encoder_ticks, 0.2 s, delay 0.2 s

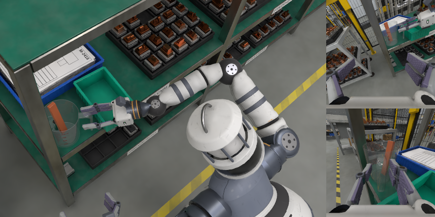R joints 155 8 69 93 8 21 107, 598 198 656, 54 81 -22, 83 -55 0, 45. L joints 29 58 -88 144 100 96 0, 353 386 727, 91 -10 -40, -24 -92 -31, 120. Torso joints 79. Camera 95 493 1737, 30 -41 -86, -67 -73 12
3810,2143,2832,3103,2139,2288,3268,45,2377,2703,1048,3685,3184,3137,2046,120,79

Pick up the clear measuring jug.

3810,2142,2832,3102,2139,2287,3268,0,2377,2703,1048,3685,3184,3137,2046,120,79
